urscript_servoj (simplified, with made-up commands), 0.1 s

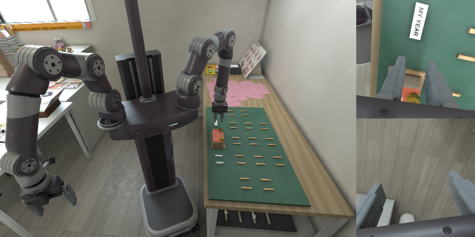R joints 38 11 43 93 0 34 -38, 340 -411 1034, 0 0 -100, 0 100 0, 94. L joints 113 30 45 109 -3 -5 -134, -39 423 890, 0 0 -100, 40 92 0, 31. Torso joints 819. Base. Camera 792 -99 1621, -77 23 -59, 33 94 -5
right: servoj([0.6698, 0.1935, 0.7476, 1.6145, 0.0003, 0.5877, -0.6703])
right: rq_move(0)
left: servoj([1.9751, 0.5294, 0.7873, 1.9075, -0.0478, -0.0810, -2.3348])
left: rq_move(170)
set_torso([0.819])
set_base([0.000, 0.000, 0.0000])

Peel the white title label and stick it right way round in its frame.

right: servoj([0.6692, 0.1944, 0.7475, 1.6137, -0.0007, 0.5873, -0.6688])
left: servoj([2.0874, 0.6158, 0.7807, 1.7748, -0.0227, -0.0354, -2.4458])
set_base([0.000, 0.000, -0.0001])
